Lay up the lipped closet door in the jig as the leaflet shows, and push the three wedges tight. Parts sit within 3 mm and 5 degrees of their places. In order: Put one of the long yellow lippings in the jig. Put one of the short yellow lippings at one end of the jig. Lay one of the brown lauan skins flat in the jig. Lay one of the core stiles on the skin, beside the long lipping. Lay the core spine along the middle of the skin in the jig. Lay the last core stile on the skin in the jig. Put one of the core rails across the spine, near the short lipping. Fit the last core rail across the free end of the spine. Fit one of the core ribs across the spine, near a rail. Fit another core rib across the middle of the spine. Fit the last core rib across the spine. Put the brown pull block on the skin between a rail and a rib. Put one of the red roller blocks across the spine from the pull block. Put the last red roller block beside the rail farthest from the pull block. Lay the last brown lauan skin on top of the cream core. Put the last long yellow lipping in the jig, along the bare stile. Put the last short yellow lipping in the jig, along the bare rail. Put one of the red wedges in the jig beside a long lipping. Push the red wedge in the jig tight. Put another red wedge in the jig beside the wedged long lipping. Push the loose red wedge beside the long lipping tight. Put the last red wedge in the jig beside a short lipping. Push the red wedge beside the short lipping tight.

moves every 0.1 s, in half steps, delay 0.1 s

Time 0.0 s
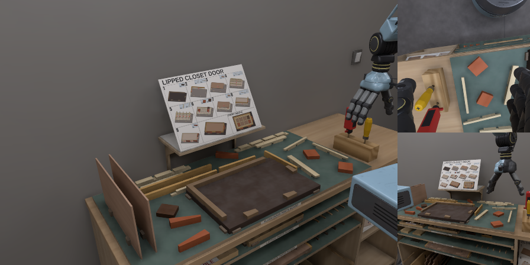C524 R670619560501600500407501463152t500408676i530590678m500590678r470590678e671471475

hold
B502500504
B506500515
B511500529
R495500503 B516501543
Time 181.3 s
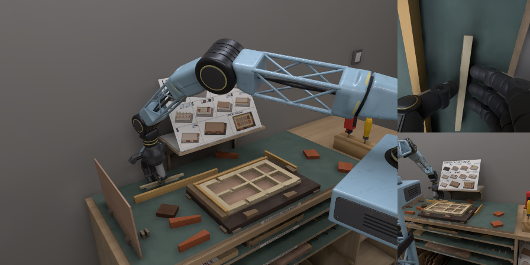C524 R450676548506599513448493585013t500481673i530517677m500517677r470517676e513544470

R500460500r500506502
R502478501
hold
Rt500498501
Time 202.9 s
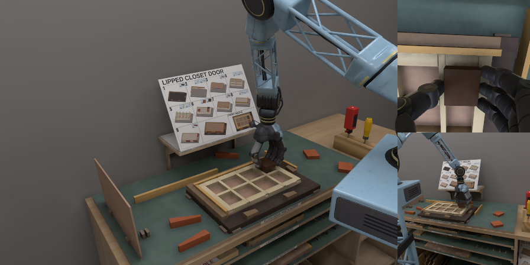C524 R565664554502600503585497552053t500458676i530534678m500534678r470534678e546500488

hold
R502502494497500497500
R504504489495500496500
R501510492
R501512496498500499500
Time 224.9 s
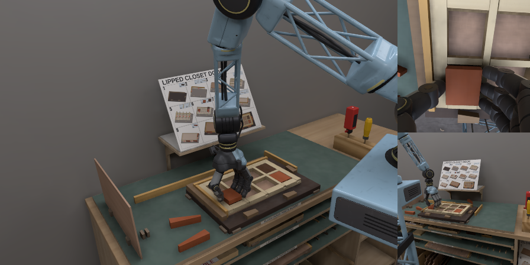C524 R522666501504600499585497553057t500458676i530538678m500538678r470538678e525495446

Rt500496500i500504500m500504500r500504500
hold
Rt500498500i500503500m500503500r500503500
Rt500499500
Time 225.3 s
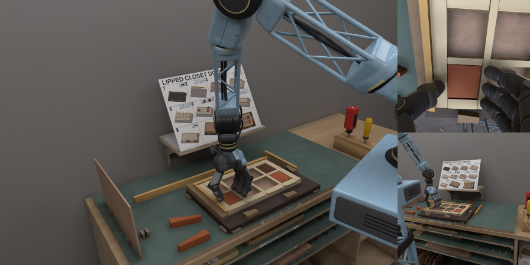C524 R522666501504600499585497553063t500456676i530541678m500542678r470542678e525495446

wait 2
R485482495t500503500i500496500m500496500r500496500e493498470
R467466491t500507500i500493500m500493500r500493500e491492451
R448462485t500510500i500490500m500490500r500489500e491494444
R437468486501500498500t500512500i500488500m500488500r500488500e487500443
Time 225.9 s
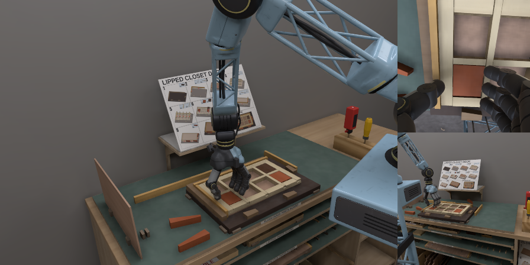C524 R519662501504600499585497553059t500457676i530539678m500539678r470539678e524494441

R425468484t500512500i500488500m500488500r500488500
R416464481503500499500t500506500i500495500m500495500r500495500
R420464480t500505500i500495500m500495500r500495500
R428464483t500502500i500499500m500499500r500498500
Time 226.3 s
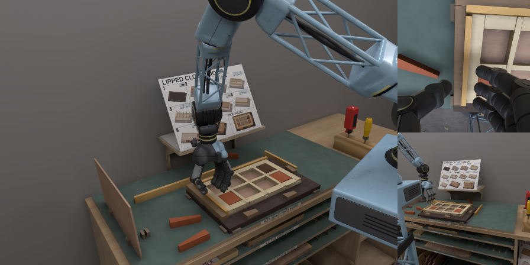C524 R503655497505600500585496553034t500470676i530527678m500527678r470527678e521494429

R425462484t500506498i500496499m500496499r500496499
R420460480t500502500i500499500m500499500r500499500
R422462481501500498500t500504499i500498499m500498499r500498499e488512458
R430464483t500507498i500496499m500496499r500496499e489514463
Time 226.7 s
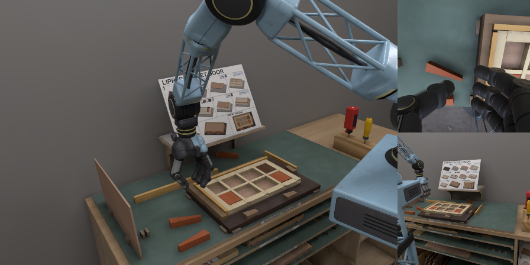C524 R487646493505600501585495553028t500473675i530524678m500524678r470524678e519495420

R426464482t500499500i500500501m500500501r500499500e491512470
R423462483t500498501i500501501m500501501r500501501e494512475
R425462484502500501500
R428464483t500498501i500501500
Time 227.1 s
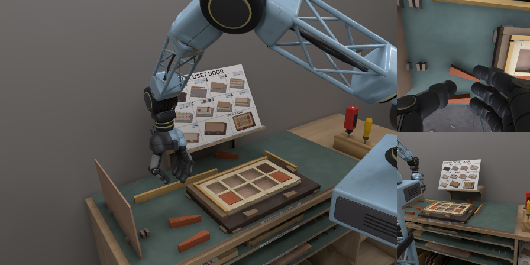C524 R471638490506600501585494553025t500475675i530524678m500524678r470522678e517498413

R426462482r500501500
R423460483500500500500
R425462484
R432466484
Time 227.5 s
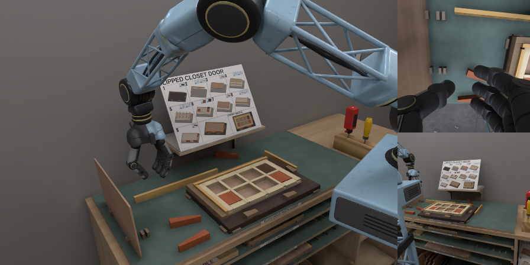C524 R454630486506600502585493552028t500474676i530524678m500524678r470524678e515502410

R428470483502498501500
R418474480
R421484478e477544501
R430496481501500498500e477548505
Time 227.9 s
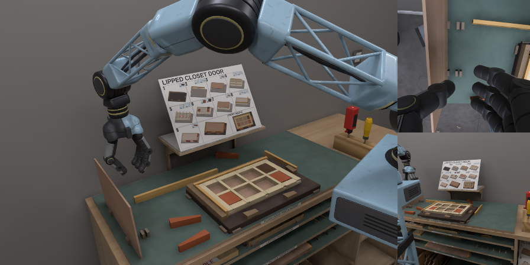C524 R438623483506600504585493553028t500474676i530524678m500524678r470524678e512507410

R444508486e480544510
R455512489
R475510494
R492504498
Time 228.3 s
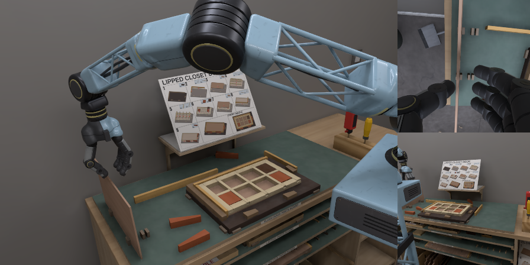C524 R425624479508600504585491553028t500474676i530524678m500524678r470524678e507517411

hold
hold
hold
R492522504502502501500
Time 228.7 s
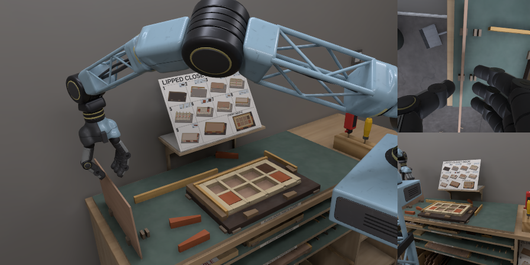C524 R424624479507600504585492553028t500474676i530524678m500524678r470524678e507518412

R485544508503502503500
R487556506
R497546503
R502524501
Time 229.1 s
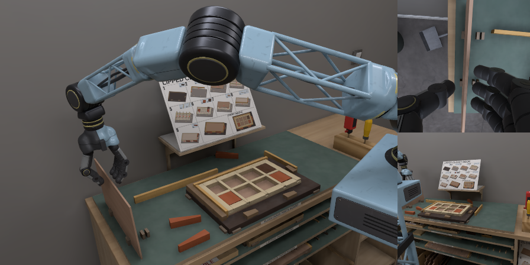C524 R421631480506600505585492552028t500474676i530524678m500524678r470524678e505523413

hold
hold
Rt500501501i500498500m500498500r500498500
Rt500504501i500494500m500494500r500495500
Rt500505500
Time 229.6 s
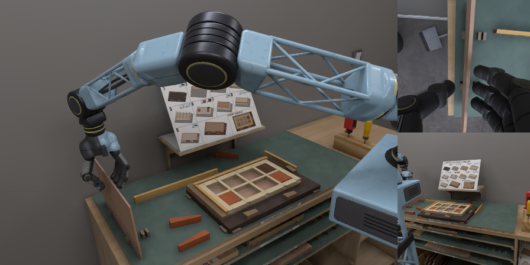C524 R421635480506600505585492552028t500473676i530524678m500524678r470524678e505524413

Rt500506500i500494500m500494500r500495500
Rt500506500i500494500m500494500r500494500
Rt500506500i500494500m500494500
Rt500506500i500494500m500498500r500494500
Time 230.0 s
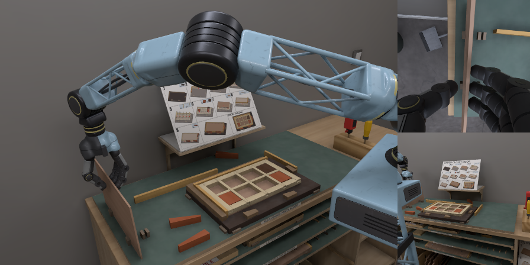C524 R421635480506600505585492552016t500479676i530518678m500518678r470518678e505524413

Rt500506500i500499500r500494500
Rt500506499m500501499r500499499
Rt500506499i500501499r500500499
Rt500505500
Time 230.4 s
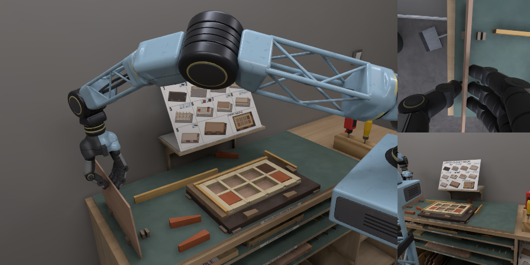C524 R422635480506600505585492552007t500485676i530515679m500516678r470515679e505524413

Rt500502499i500497499m500498500r500496499
R500500500t500508496i500492498m500494498r500492498
Rt500515492i500488496m500489497r500487496
Rt500520489i500486495m500487496r500486495
Rm500489496
R498500499500502500500t500520489r500486494
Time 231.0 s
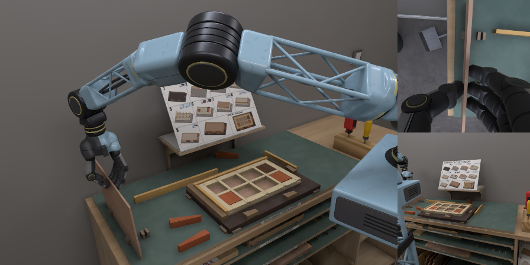C524 R422635480506600505585492552000t500490675i530513678m500514678r470514678e505524413

Rm500489496r500487495
R498498499500500500500
R498494499
R502466501
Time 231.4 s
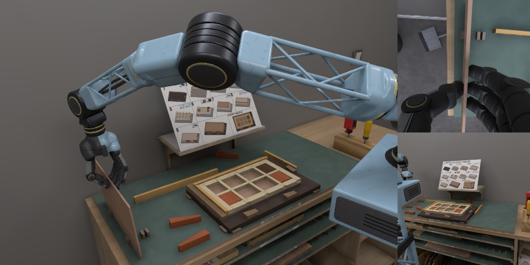C524 R422635480507600506585491551000t500490675i530513678m500513678r470513678e505525413

R510436503500496500500
R527420515502488501500e522444490
R548432526502482501500e522442490
R562458535501476498500
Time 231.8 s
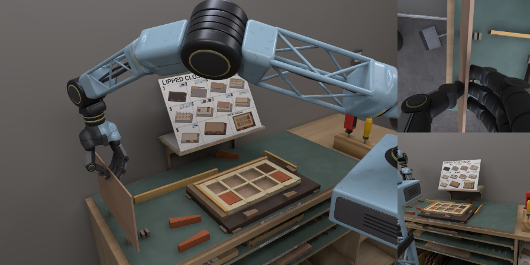C524 R424625481506600506583491555000t500490674i530513678m500513678r470513678e507517412

R571482540501472496500
R575490541503472497500
R573488541503472497500t500519490m500489495r500487494
R577482540503470497500
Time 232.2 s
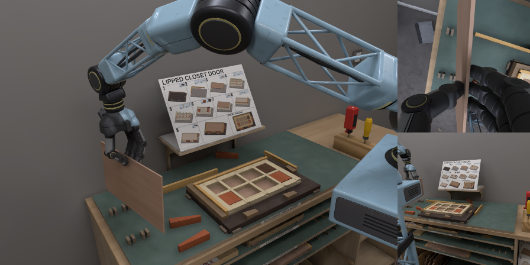C524 R439620490506599508571490570000t500491674i530513678m500513678r470513678e513505412

R582480546503470497500
R579482543503472497500
R574484539503472497500
R577486542505470497500
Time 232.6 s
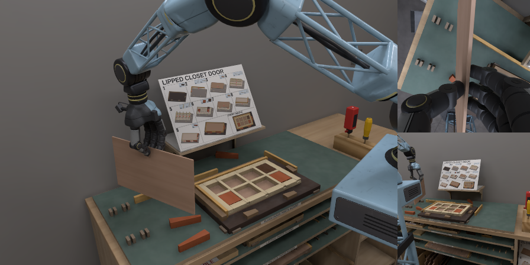C524 R453617497506599511556487582000t500491674i530513678m500513678r470513678e520494415

R586488547505468497500e537452516
R584490544505470497500
R577494540503472499500
R579498543503470499500
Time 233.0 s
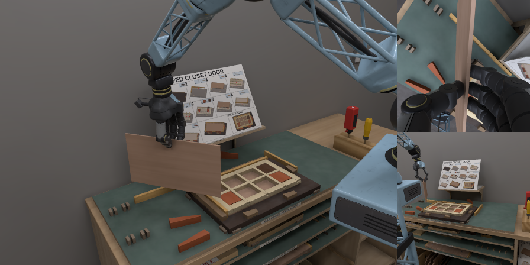C524 R473614508504599516532484593000t500491674i530513678m500513678r470513678e528483419

R588498548504466499500
R589496548505466497500t500518491i500486494r500487495
R586496545504468499500
R582496544504470499500
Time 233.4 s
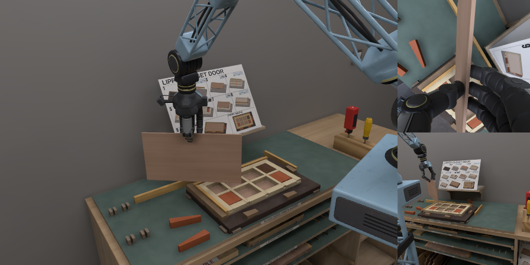C524 R491614517501598519509481598000t500491674i530513678m500513678r470513678e538474427

R584494544504470499500
R589490548504468499500
R591488549504466501500
R586486547504468501500
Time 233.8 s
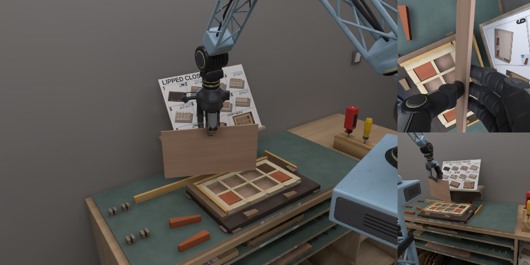C524 R509613527496598521485478597000t500491674i530513678m500513678r470513678e551466438

R581486543502470501500e564474542
R575496539502472501500e548484539
R574510539504472501500e538492540
R562530535504478501500e522504547
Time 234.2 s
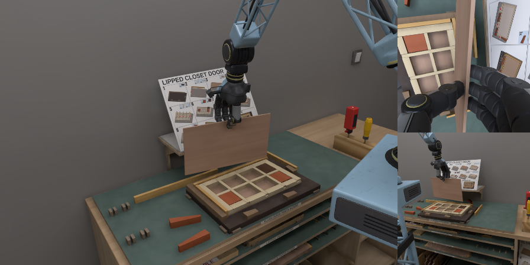C524 R526611536490597521463477590000t500491674i530513678m500513678r470513678e564460448

R541552522502486501500
R520548511
R505522504500498500500
hold
